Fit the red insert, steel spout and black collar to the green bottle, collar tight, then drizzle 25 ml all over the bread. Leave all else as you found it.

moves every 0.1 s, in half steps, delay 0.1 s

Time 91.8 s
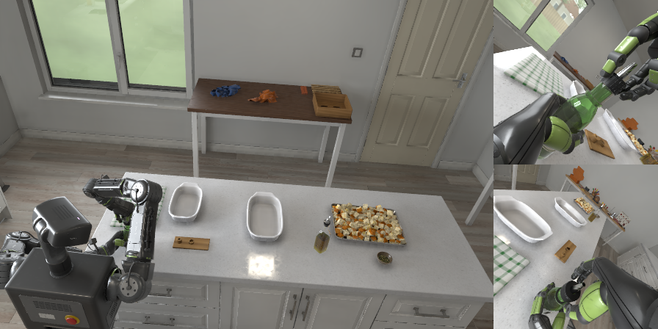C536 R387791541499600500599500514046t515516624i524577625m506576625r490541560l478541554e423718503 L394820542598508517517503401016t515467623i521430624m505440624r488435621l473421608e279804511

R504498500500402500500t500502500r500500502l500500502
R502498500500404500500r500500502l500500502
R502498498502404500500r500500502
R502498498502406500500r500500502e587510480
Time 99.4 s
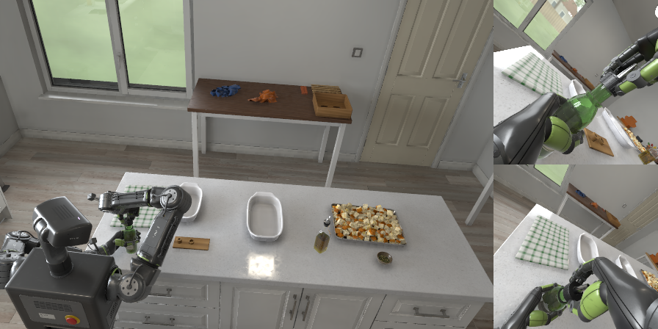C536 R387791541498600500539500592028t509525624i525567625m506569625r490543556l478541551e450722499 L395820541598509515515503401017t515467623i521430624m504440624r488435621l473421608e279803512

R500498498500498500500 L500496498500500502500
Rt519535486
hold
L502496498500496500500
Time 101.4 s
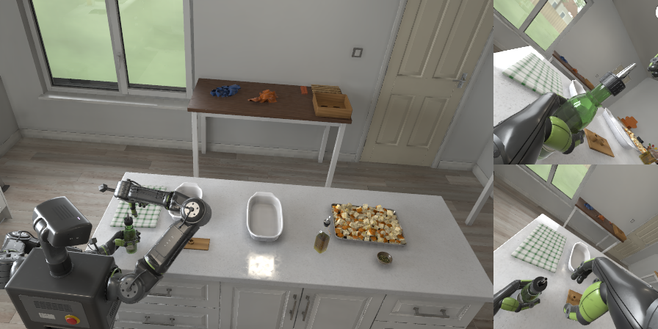C536 R406771537499600501520500598046t514516624i524577626m506577625r490541565l478539559e470720484 L395820541598509516516503401017t516467623i521430624m504441624r488435621l473421608e279803512

R619518467498488498500e597572418
R615522469498484498500e587582412 L500494498
R601522474500482498500 L500482498
R587518476500484498500 L498462498
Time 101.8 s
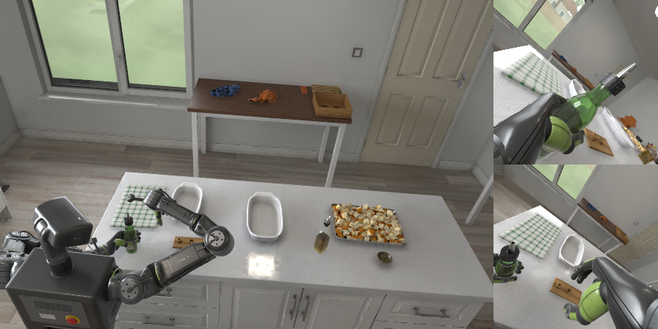C536 R431775530499600500510500599046t514516624i524577626m506577625r490541566l478539559e490735466 L395819541599509515515503401017t516467623i521430624m504441624r488435621l473421608e279803511

R561514482500490498500 L498440498
R540508488500492498500 L498422498
R518502493 L498414498
L498420498e501448522
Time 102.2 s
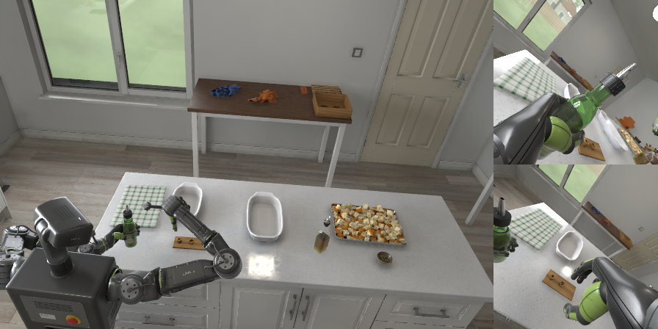C536 R444778527500600500502500600046t514516624i524577626m506577625r490541566l478539559e498748453 L395806541598508515515503401017t516467623i521430624m504441624r488436621l473421608e278798514

R498498498 L498436498e503456518
L498458498e502470512
L498476496
hold
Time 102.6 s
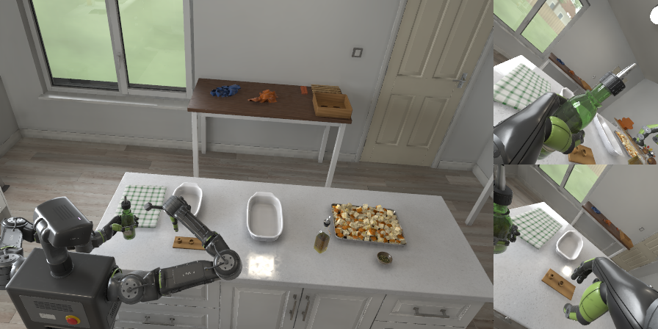C536 R444779527500600500502500600046t514516624i524577626m506577625r490541566l478539559e499749452 L395795541599509515515503401017t516467623i521430624m504441624r488436621l473421608e278789518

L498496498t501477492i500510498m500505499l500501500
hold
hold
hold
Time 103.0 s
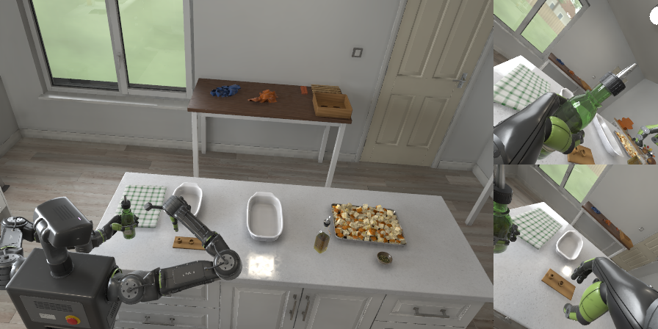C536 R444778527500600500502500600046t514516624i524577626m506577625r490541566l478539559e499749452 L396795541599508515515503401017t515467623i521431624m504440625r488435621l473421608e278789518

hold
R496496498
hold
hold
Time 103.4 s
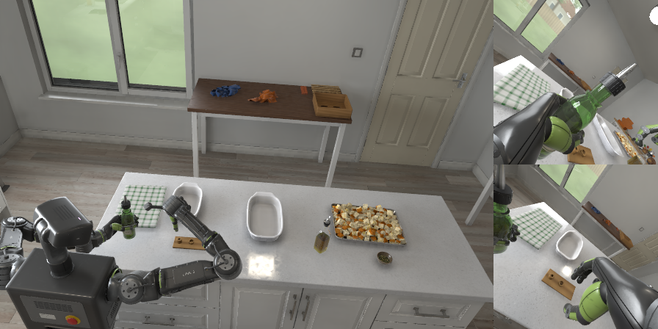C536 R444778527500600500502500600046t514516624i524577626m506577625r490541566l478539559e499749452 L396795541599508515515503401017t515467623i521431624m504440625r488435621l473421608e278789518

hold
B498502500
B491509502
B481519504
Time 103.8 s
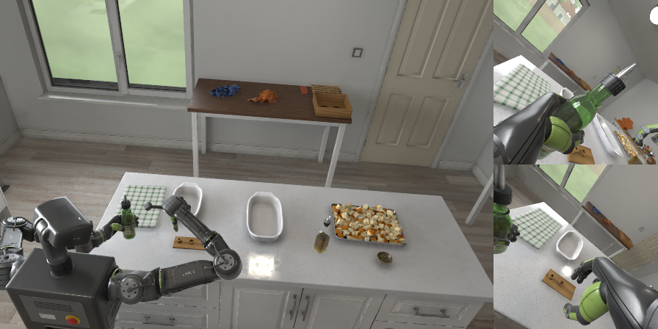C536 R444779527500600500502500600046t514516624i524577626m506577625r490541566l478539559e498748452 L395795541599509515515503401017t515467623i521431624m504440625r488435621l473421608e278789518

B470529506
B463537508
B458541509
B458542509
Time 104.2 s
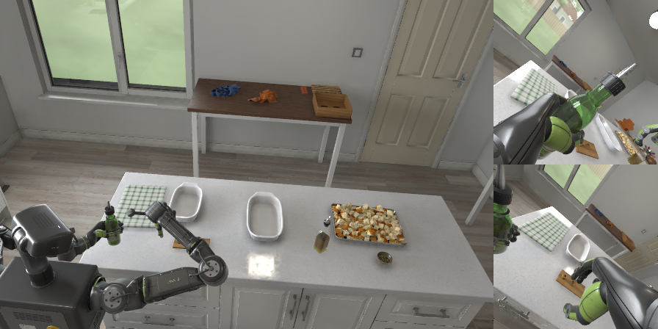C536 R427778516500600500500500600046t514516624i524577626m506577625r490541566l478539559e486748445 L378794529598508517517503401017t515467623i521431624m504440625r488435621l473421608e263789505

R504502502 L504498502500500502500 B461539508
B468532507
B475524506
B486514503
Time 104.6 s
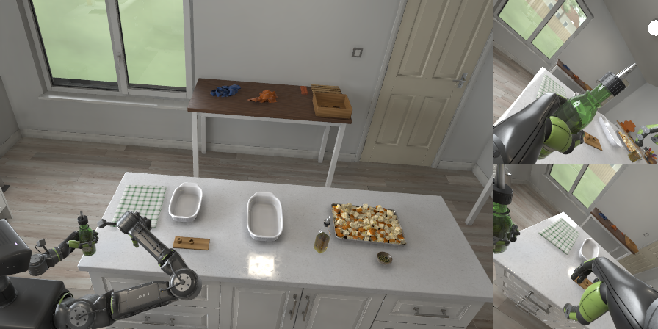C536 R407778503501600500498500600046t514516624i524577626m506577625r490541566l478539559e468748432 L358794514598508519519503402017t515467623i521431624m504440625r488435621l473421608e245788488

B496506500
B500504494
B501508488
L498498500 B501515481
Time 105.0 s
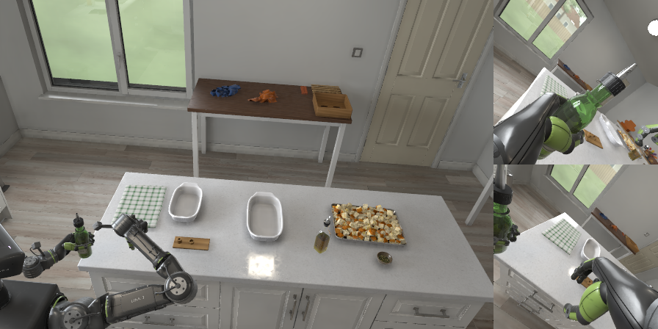C536 R406779501500600500499500600046t514516624i524577626m506577625r490541566l478539559e463749429 L357795513598509518518503402017t515467623i521431624m504440625r488435621l473421608e240788485

B500521474
B500527467
B501532460
B502537454
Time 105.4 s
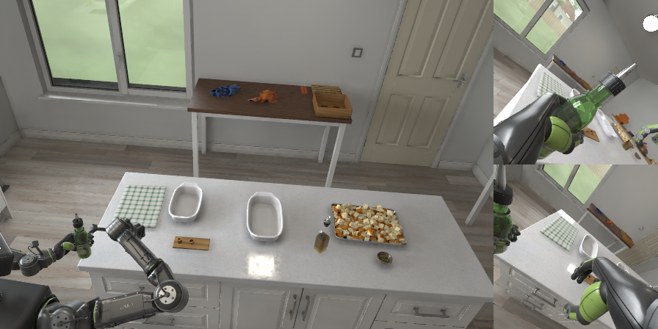C536 R403778495500600500507500600046t514516624i524577626m506577625r490541566l478539559e456748420 L356795511599509510510503401017t515467623i521431624m504440625r488435621l473421608e237788492

B502541448
Li501509499m500506498r500506498 B502545442
B503548437
B503551434
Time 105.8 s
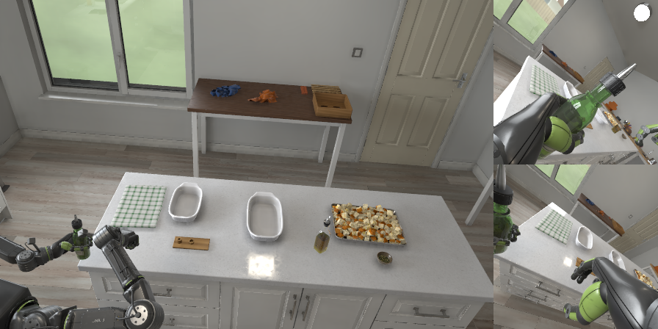C536 R399778485500600500523500597046t514516624i524577626m506577625r490541566l478539559e440748403 L355795509599509494494503400017t515467623i521430624m504440625r487436621l473421608e235788508

B503556430
B504558426
B505561422
B505563419
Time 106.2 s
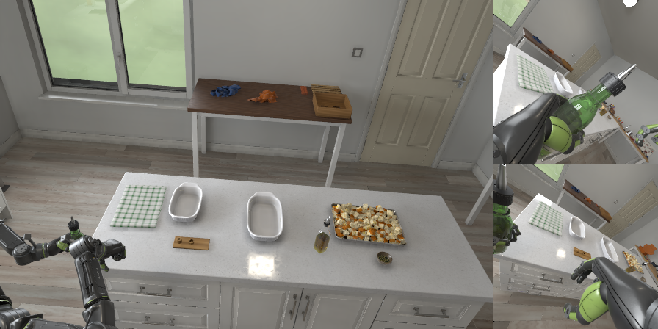C536 R390778472500600500543500590046t514516624i524577626m506577625r490541566l478539559e414748385 L352795505596509473473503404017t515467623i522430624m504440625r487436620l473421608e235788529

B505565417
B505565416
B505567415
B505567415
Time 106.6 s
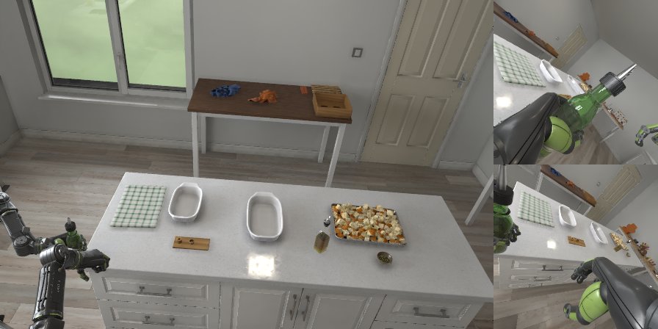C536 R378778461500600500564500577046t514516624i524577626m506577625r490541566l478539559e379748370 L349795502586509450450503414017t515467623i522430624m504440625r487436620l473421608e241788554

B505568414
B505565417
B505564418
B505564418
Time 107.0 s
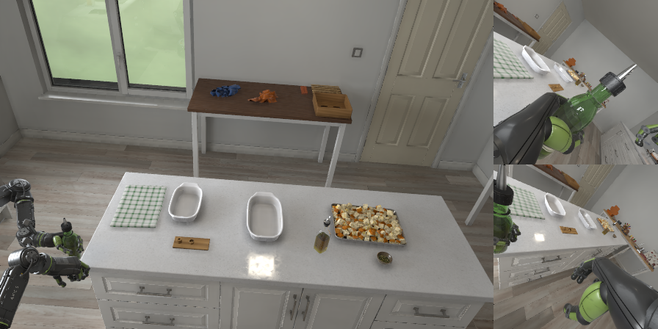C536 R362778453500600500581500558046t514516624i524577626m506577625r490541566l478539559e340748365 L344795500571509430430503429017t515467623i522430624m504440625r487436620l473421608e253788577

B505562421
B504560423
B504556428
Lt501477492i499510498m501507497r501505499 B503553432
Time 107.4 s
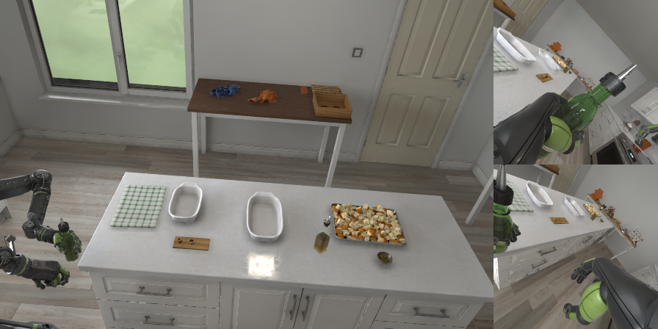C536 R346778449500600500593500537046t514516624i524577626m506577625r490541566l478539559e303748368 L340795499553509415415503447017t515467623i522430624m504440625r487436620l473421608e270788596

B503550437
B502546442
B502542447
B502538452
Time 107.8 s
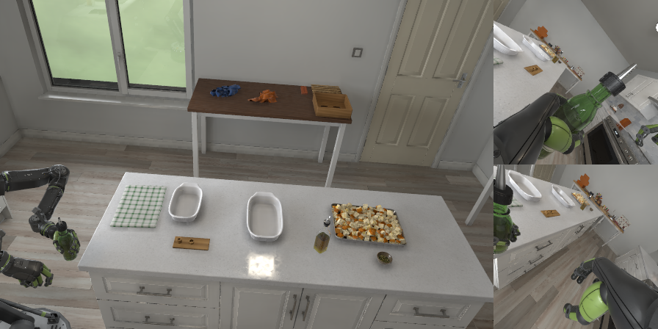C536 R333778449500600500598500520046t514516624i524577626m506577625r490541566l478539559e275748378 L336795499536509407407503464016t515467623i521431624m505441624r488436621l473421608e286788608

B502532459
B501527464
B500522471
B500518478
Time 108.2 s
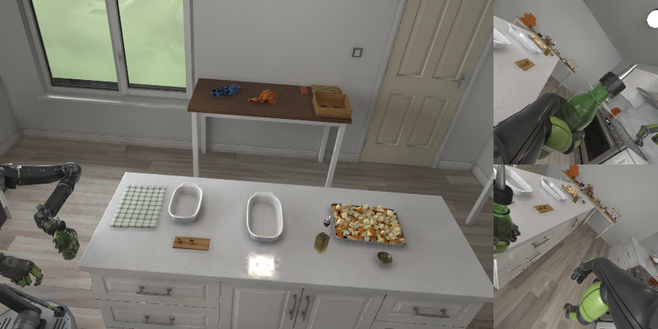C536 R325778450500600500600500508046t514516624i524577626m506577625r490541566l478539559e258748387 L334795500525508404403503475016t515467623i521431624m505441624r488436621l473421608e298788613

B500512485
B500506492
B500503498
B500506500
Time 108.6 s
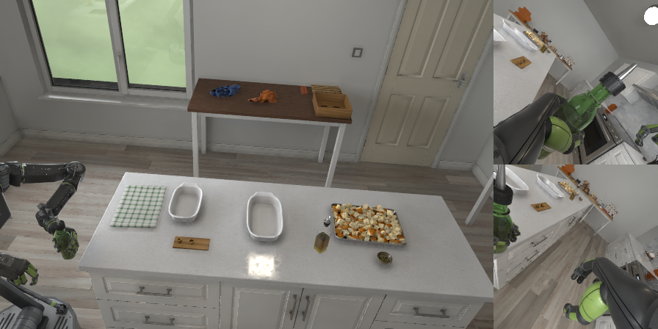C536 R322778451500600500600500504046t514516624i524577626m506577625r490541566l478539559e251749391 L333795500521508403402503479016t515467623i521431624m505441624r488436621l473421608e303788615

B500512500
Lm500505498 B500519500
B500525500
B500531500
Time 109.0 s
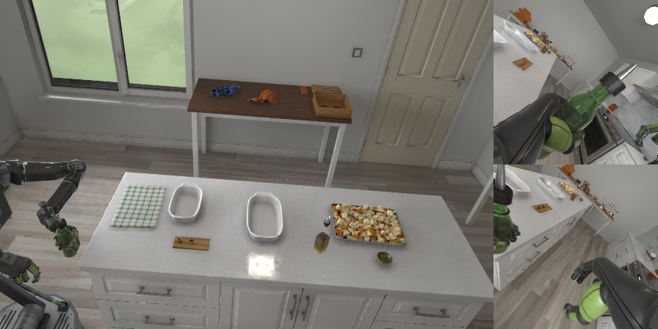C536 R323779456500600500600500504046t514516624i524577626m506577625r490541566l478539559e252748396 L333795505521509403402503479016t515467623i521431624m504441624r488436621l473421608e303788620

B500537500
B500543499
B500547499
B500552499
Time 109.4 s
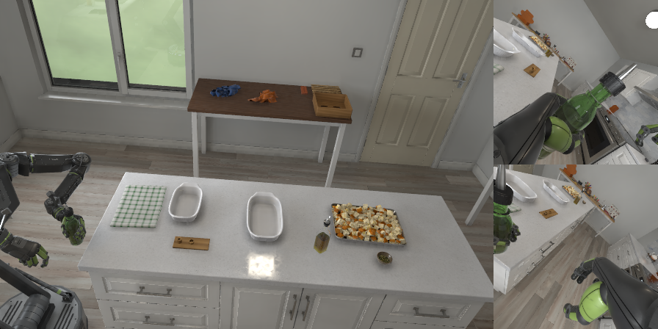C536 R323778473500600500600500504046t514516624i524577626m506577625r490541566l478539559e252748411 L334795522521509403402503479016t515467623i521431624m504441624r488436621l473421608e303788636

B500556500
B500561500
B500564499
B500567499
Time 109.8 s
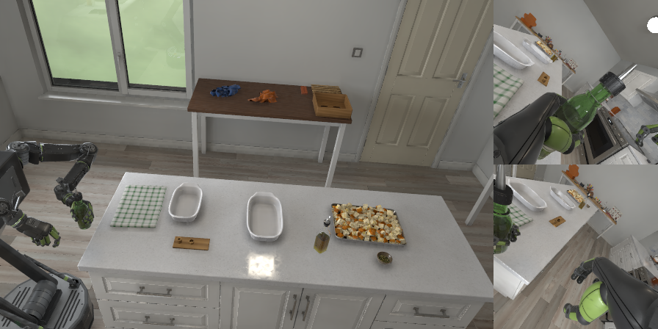C536 R324778498500600500600500504046t514516624i524577626m506577625r490541566l478539559e253748435 L335795546521509403402503479016t515467623i521431624m504441624r488436621l473421608e304788659

B500569499
B500570499
B500571499
B500572499
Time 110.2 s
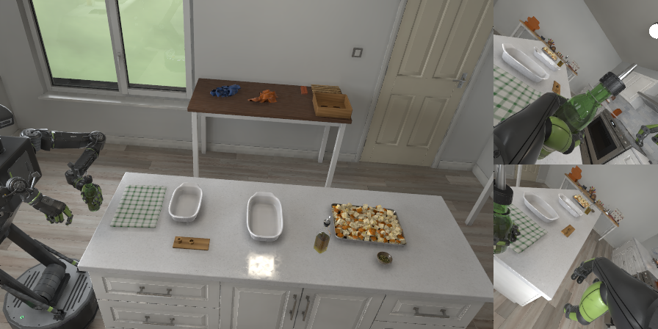C536 R324778527500600500600500503046t514516624i524577626m506577625r490541566l478539559e253748464 L336795576521509403402503480016t515467623i521431624m504441624r488436621l473421608e305788688

B500572500
B500571500
B500571499
B501569499
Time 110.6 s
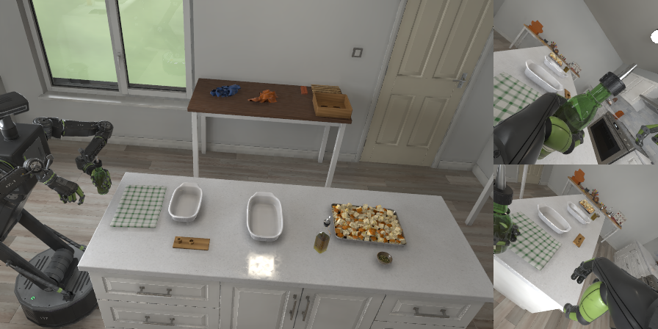C536 R325778558500600500600500503046t514516624i524577626m506577625r490541566l478539559e254748495 L337795607520509402402503480016t515467623i521431624m504441624r488436621l473421608e307788719

B500566499
B500563499
B500558499
B500556500
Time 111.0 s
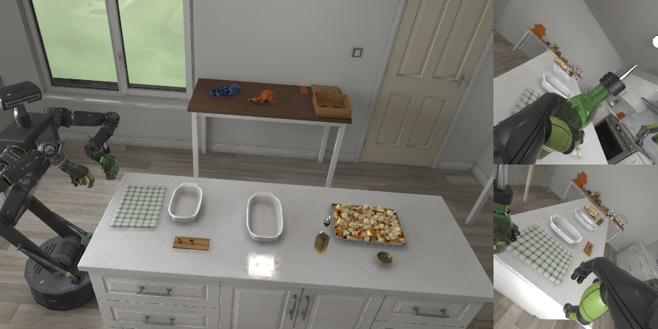C536 R326778586500600500600500503046t514516624i524577626m506577625r490541566l478539559e255749524 L338795635520508402402503480016t515467623i521431624m504441624r488436621l473421608e308788747

B500551500
B500546499
B500541499
B500535500
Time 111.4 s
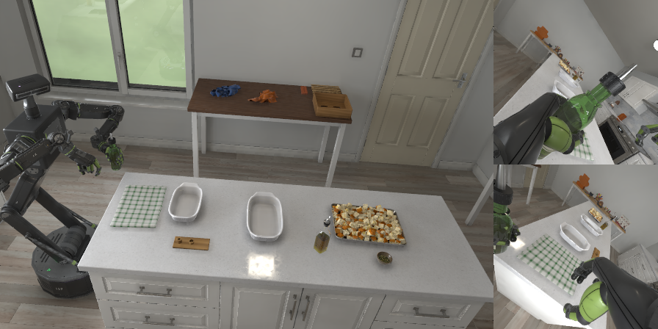C536 R327778607500600500600500503046t514516624i524577626m506577625r490541566l478539559e255748546 L339795656520508402402503480016t515467623i521431624m504441624r488436621l473421608e309788770

B500530500
B500523500
B500517500
B500511500
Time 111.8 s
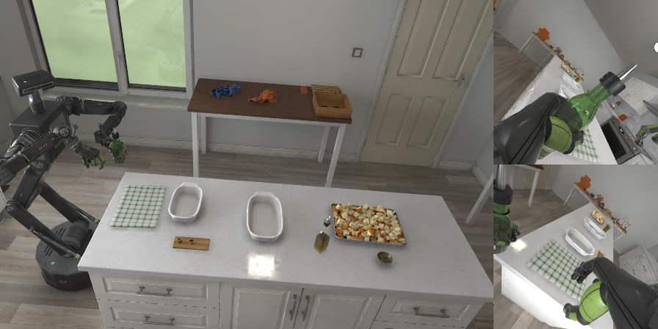C536 R328778619500600500600500503046t514516624i524577626m506577625r490541566l478539559e256748559 L339795668520508402402503480016t515467623i521431624m504441624r488436621l473421608e310788783

hold
B500503496
B500506490
B500512483
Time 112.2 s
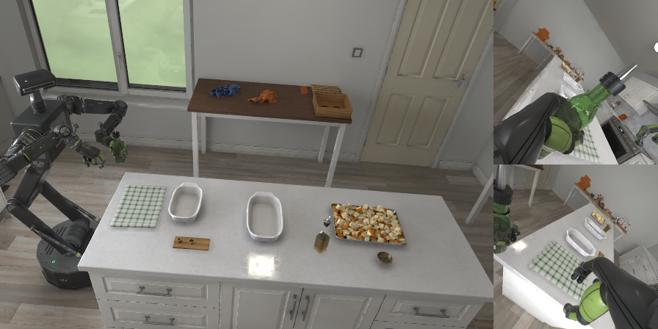C536 R327778620500600500600500502046t514516624i524577626m506577625r490541566l478539559e255748562 L339795669519509402402503481016t515467623i521431624m504441624r488436621l473421608e310788786

B501518477
B501524471
B501528464
B501532458
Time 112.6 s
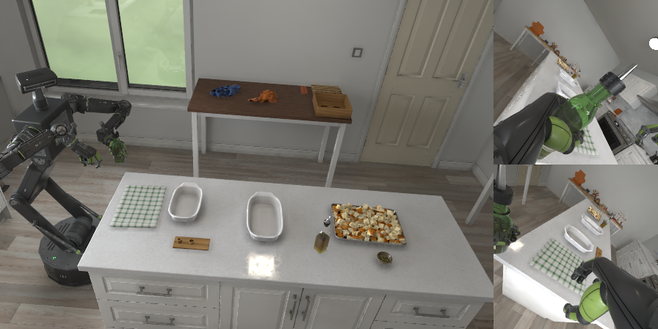C536 R322778622500600500600500494046t514516624i524577626m506577625r490541566l478539559e248748568 L338795670512509401401503488016t515467623i521431624m504441624r488436621l473421608e317788788

B501537452
B502542445
B503545440
B503549435
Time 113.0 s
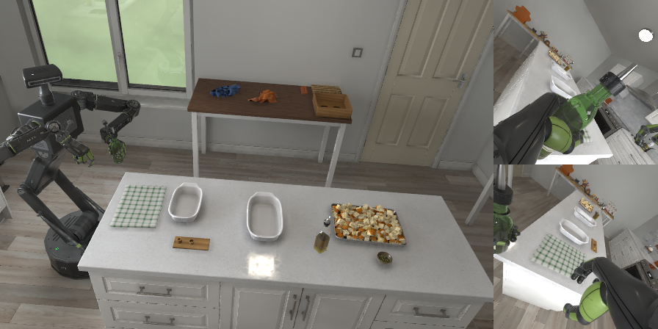C536 R312778625500600500598500479046t514516624i524577626m506577625r490541566l478539559e232748582 L334795670497509400400503504016t515467623i521431624m504441624r488436621l473421608e331788790

B503552432
B504555428
B504558424
B504561420
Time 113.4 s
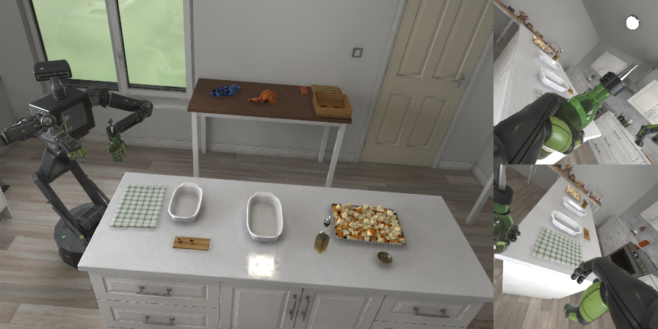C536 R300778632500600500592500460046t514516624i524577626m506577625r490541566l478539559e213748607 L331795672476509403403503524016t515467623i521431624m504441624r488436621l473421608e352788790

B504562419
B505564416
B505564416
B505565414
